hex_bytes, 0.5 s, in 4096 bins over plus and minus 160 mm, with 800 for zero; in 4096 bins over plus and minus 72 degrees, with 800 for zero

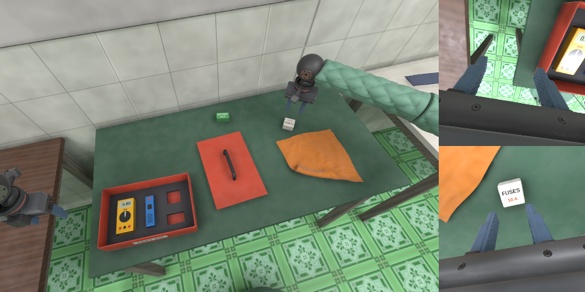R 296 694 629, 0 100 0, -94 0 35, 41. L -508 631 173, 0 100 0, 98 0 20, 69. Base. Camera 801, -2 84 55, 100 3 0

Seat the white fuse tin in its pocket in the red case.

838803B008008008005888008008008008008005EC800800800
